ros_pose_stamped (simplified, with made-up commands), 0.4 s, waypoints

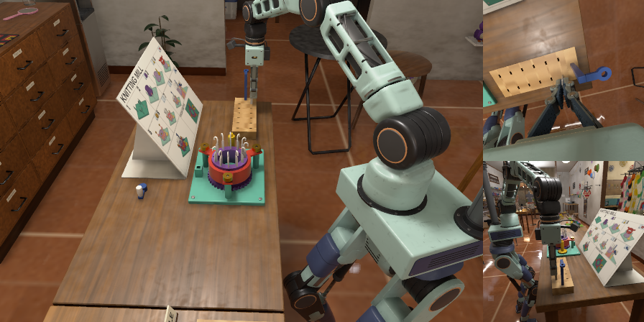R 134 -640 942, 0 0 -100, -34 -94 0, 2. Base. Camera 532 463 1573, -24 -74 -63, -95 30 0
pose: {position: {x: 0.1345, y: -0.6396, z: 0.9417}, orientation: {x: 0.985, y: -0.170, z: -0.001, w: 0.001}}
gripper: {position: 0.0025}
base: {forward: 0.0000, left: 0.0000, turn_left: 0.000}

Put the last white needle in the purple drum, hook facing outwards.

pose: {position: {x: 0.1362, y: -0.6381, z: 0.9869}, orientation: {x: 0.984, y: -0.179, z: -0.001, w: 0.001}}
gripper: {position: 0.0000}
